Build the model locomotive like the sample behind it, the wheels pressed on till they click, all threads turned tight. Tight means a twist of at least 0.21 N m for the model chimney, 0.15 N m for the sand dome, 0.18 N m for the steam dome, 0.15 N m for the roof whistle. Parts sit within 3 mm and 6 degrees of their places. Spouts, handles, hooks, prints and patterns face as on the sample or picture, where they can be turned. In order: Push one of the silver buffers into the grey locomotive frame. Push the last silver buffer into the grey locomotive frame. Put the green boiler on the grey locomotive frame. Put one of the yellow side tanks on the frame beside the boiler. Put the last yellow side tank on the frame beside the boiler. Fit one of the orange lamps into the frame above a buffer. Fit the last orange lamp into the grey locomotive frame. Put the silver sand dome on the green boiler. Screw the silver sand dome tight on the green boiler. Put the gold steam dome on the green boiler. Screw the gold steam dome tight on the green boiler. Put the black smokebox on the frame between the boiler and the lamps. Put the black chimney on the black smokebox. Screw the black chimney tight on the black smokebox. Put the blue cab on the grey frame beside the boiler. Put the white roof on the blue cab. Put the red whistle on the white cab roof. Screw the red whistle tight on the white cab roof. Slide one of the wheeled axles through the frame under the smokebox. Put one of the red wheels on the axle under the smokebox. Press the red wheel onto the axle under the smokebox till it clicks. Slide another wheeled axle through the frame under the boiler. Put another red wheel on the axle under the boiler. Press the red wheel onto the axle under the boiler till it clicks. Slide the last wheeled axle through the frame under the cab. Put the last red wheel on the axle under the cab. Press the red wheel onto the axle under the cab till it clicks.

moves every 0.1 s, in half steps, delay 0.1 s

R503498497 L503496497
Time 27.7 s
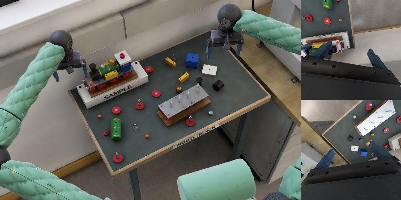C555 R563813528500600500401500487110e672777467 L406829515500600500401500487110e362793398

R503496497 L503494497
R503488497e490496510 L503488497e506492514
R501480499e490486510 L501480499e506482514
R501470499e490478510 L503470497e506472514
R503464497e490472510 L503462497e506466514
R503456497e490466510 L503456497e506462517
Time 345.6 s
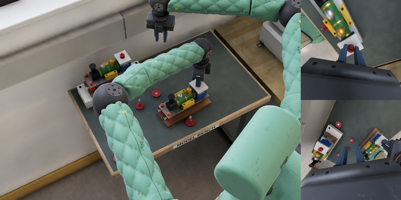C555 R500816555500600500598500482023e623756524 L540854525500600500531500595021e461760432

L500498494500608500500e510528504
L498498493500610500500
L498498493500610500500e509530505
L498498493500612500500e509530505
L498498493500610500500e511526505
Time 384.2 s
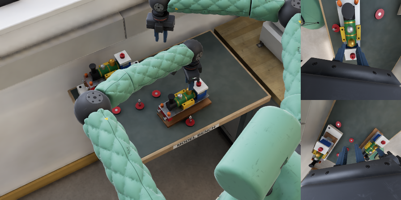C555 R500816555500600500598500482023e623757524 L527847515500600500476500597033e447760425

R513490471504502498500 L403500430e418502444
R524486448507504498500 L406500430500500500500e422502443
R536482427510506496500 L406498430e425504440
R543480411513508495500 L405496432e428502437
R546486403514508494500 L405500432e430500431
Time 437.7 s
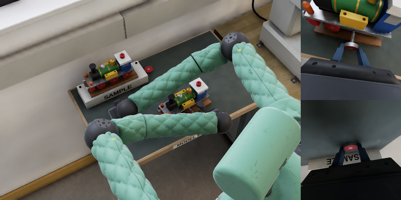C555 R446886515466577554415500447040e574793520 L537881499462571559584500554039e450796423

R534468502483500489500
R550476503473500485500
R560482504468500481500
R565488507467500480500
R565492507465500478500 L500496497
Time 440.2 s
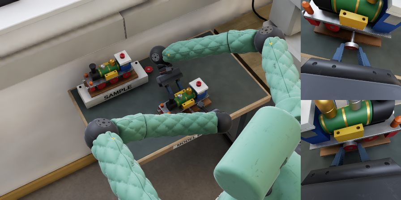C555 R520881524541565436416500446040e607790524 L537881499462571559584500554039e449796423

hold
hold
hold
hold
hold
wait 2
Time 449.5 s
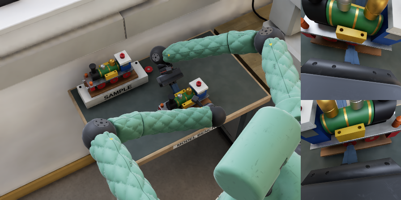C555 R520881525541563435416500446000e607791524 L532881506462570560584500554000e448795422

R503496491 L497496503
R503496491 L496498502
R505496491 L496498502
R505496491 L496498502
R505496491 L496496504
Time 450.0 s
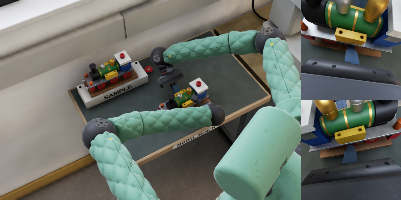C555 R521881523541564435416500446000e608791524 L531881507462571560584500554000e448795422

R504498490 L494496506
hold
R500498497 L498498496
hold
L500498497
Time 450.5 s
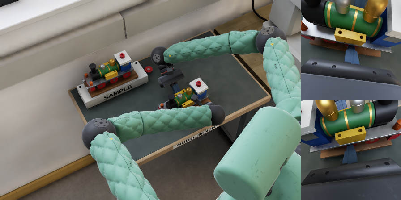C555 R521881523541564435416500446000e608791524 L531881507462571560584500554000e448795422

hold
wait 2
R503498491 L496498502
R507500487 L494498506
R508500483 L492498509
R511500480 L488498513
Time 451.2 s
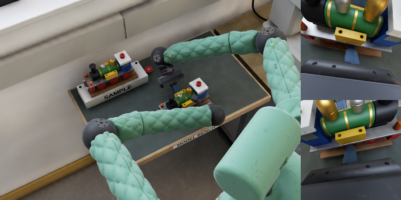C555 R521881523541564435416500446000e609791523 L532881507462571560585500553000e448795422

R511502477 L485498516
R513504474 L482498519
R515506473 L479498522
R518506470 L478500523
L478498523
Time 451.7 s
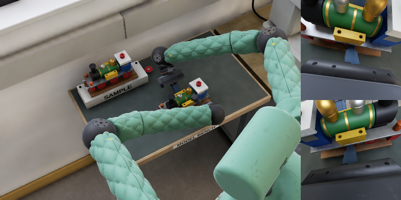C555 R521880523540565436415500447000e610790524 L532881508463572559585500553000e448795422

R518508467 L477498525
hold
hold
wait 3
R515508473 L481498517
R511506480 L485496510
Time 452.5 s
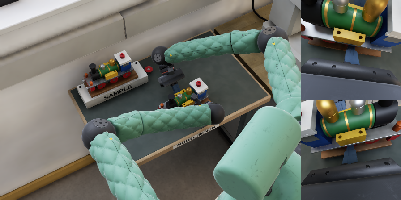C555 R521880523540566436415500447000e610790524 L532881508464573558585500553000e448795422

R508504486 L489496506
R505502489 L492496503
R503500491 L494496500
R501500496 L496498499
L499498499
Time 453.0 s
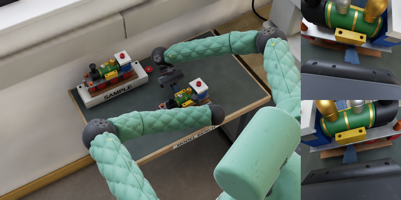C555 R521881523541564435416500446000e609791523 L531881507462571559584500554000e448795422

hold
hold
hold
R500498494501500499510 L499496499500500500510
hold
hold
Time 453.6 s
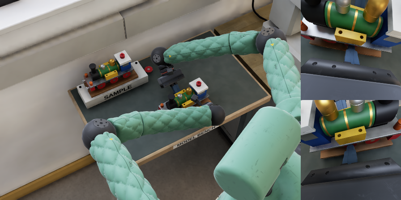C555 R521881523541564435416500446000e609791523 L531881507462571560584500554000e448795422

hold
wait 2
R499494501 L501494493
R493490510 L508490483
R479480525500502500500 L515484467
R466468536501508499500 L517478453499500499500
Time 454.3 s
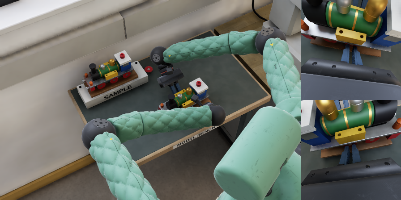C555 R521880524542564435416500446010e608791523 L532880506462571560584500554010e448795422

R453456538503516497517e446494501 L506472439494500497500
R444450527506528497500e453490503 L485472425488500492500
R441448513508536497500 L464470413483500489500
R441452502508538497500 L454468404478500488500
R443458487508538497500 L449464397477500486500
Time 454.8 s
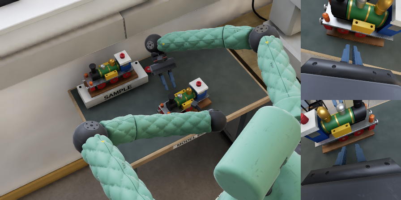C555 R509871532531565431407504463027e601788524 L531874490466577554585500553010e439792417

R450472472506538497500 L449466397477500486500
R454480456506540497500 L449464397477500486500
R458492443508540497500e511502500 L449466397477498486500
R460496435508540497500e514502500 L449464397476498485500
R459496430507538496500e508502500 L451464395476500485500
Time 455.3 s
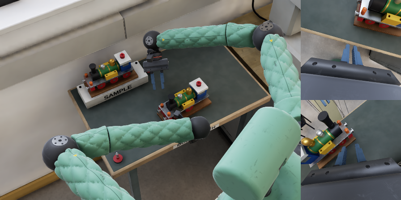C555 R495865524508569428400508497027e606785524 L518866464476589538584500554010e418787400

R460498429506538497500e513506498 L449462397476500485500
R459500427507540498500e508502500 L448464392476500485500
R460498429508540497500e506500500 L449464394477500486500
R460498429508540497500 L449462394474500487500
R462498433507538498500 L452464402476500488500
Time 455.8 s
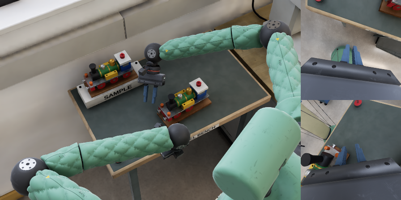C555 R485865506486574434406511532027e612783524 L505857437489598519584499554010e399782376

R462500433506538497500 L457466409478500488500e449474405
R460500432507538496500 L464472422483500489500e461480416
R460498432507538496500 L475480445487500493500e472484440
R462496433508538497500 L484488468491500495500
R463498432508540497500 L491492480
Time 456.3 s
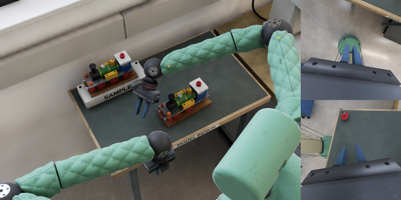C555 R475865489468579448423510563027e612780525 L496849416498600503585500553010e388776355

R463498434506540497500e449470504 L497496489
R463498432506538497500 L500496494
R463498432507538496500
R463500432508540494500
R463500434508540494500e436520497
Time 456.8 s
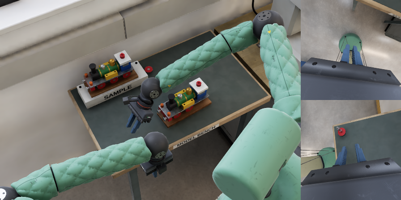C555 R465866472455583466449507586027e600770526 L495848414500600501585500553010e387775352

R463502434508540497500e442552494 L500498497
R464508439508540497500
R462508439507538498500
R465512450506534497500
R474512461504526498500
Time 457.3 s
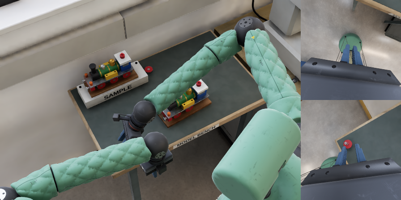C555 R455867456450586489481502598027e584779524 L494848414500600501585500553010e387775352

R484506476504516498500e457520490
R493504485503510500500e473510494
hold
R501500496500502500500
hold
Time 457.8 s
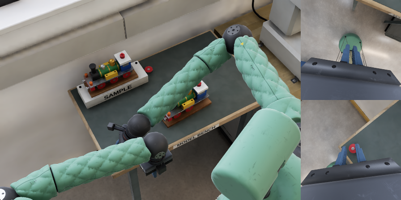C555 R451870450450587498496500600027e576784522 L494848414500600501585500553010e387775352

hold
hold
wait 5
L503500500
R503498500
hold
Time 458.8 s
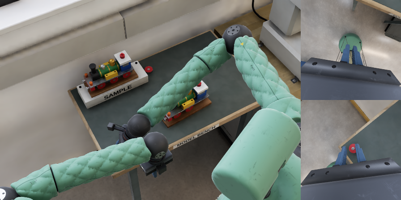C555 R451870450450587498496500600027e575784522 L494849414500600501585500553010e387775353

hold
hold
R500506500
R502514504
R502528504
R501538501
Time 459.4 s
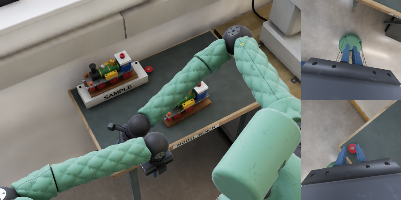C555 R451871451450587498496500600027e576786521 L494849414500600501585500553010e387775353

R501536499
R501528499e494516497
R501518499
R501510496
R501502496
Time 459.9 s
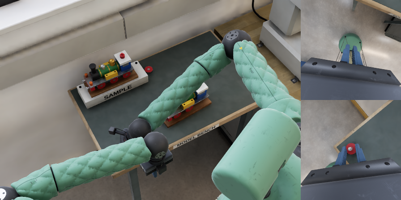C555 R451880451450587498496500600027e576791521 L494849414500600501585500553010e387775353

hold
R501498499500500500473
hold
hold
hold
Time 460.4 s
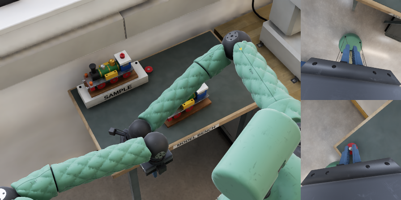C555 R451880451450587498496500600009e576791520 L494849414500600501585500553010e387775353

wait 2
R501486499 L503496511503500503540
R503474500499500499500 L505494527509500505540
R513462507496504493500 L510492554519500512540
R523458516491510483500e503454508 L513490576526500516527
R532460527487516476500e502448507 L514488590532500519500
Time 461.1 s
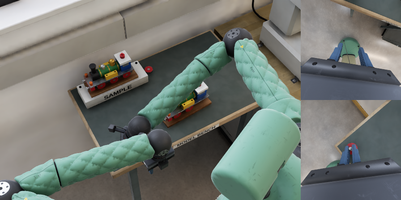C555 R453876452453588497498502600009e577788521 L495848422494599510585500553056e389774358

R536468532485518472500 L515486594533500520500
R539470532484518471500 L515486597533500520500
R536470529485518472500 L515484594533500520500
R536470529485520469500 L514482596536500520500
R536470529485520469500 L514482593536500520500
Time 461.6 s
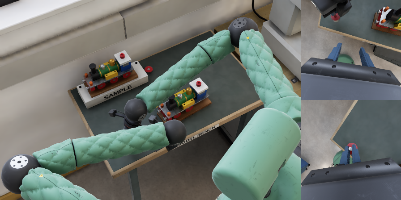C555 R462868460475596491516514598009e580777523 L499845447477590536584500554056e398771376

R536468529485520469500e506476503 L512482594535500522500
R535470527485518472500 L514482590533500520500
R535468527484518471500 L514482587532500519500
R535470527484518471500 L512484578530500518500
R536466529485520469500 L509486563524500515500
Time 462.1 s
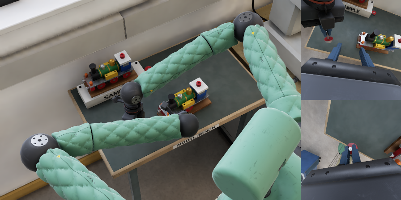C555 R471861469499598479537520591009e584771524 L502841472462571559584500554056e410770393

R535466527485518469500 L507490539516500509500
R533466526485518469500 L503492520510500504500
R533466526484518471500 L502492510506500503500
R535466527484520471500
R535466527484518471500 L500496500501500501500
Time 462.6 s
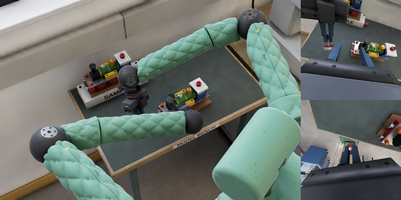C555 R480853477520591464557519580009e587769525 L503840481457561567584500554056e415769399

R535466527485518469500e497494500
R533464526485518469500
R533464526485520469500 L501498496
R533464526485518472500
R535464527484518471500
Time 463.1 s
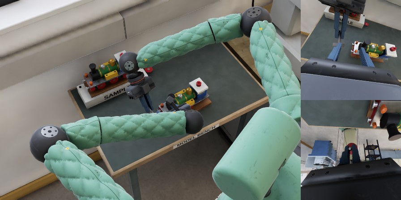C555 R488845484535578448574512566009e590766525 L503840481457561567584500554056e415769400

R530464526484518471500
R526470522487516473500
R520474516491512480500
R513482510494508486500
R507488504496504493500
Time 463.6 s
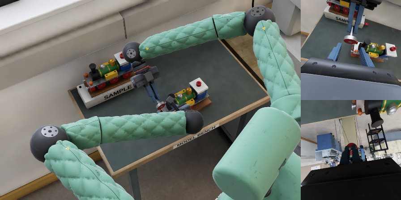C555 R495838491542563434584502555009e594766525 L503840481457561567584500554056e416769400

R503494500498502496500
hold
R501496496
hold
hold
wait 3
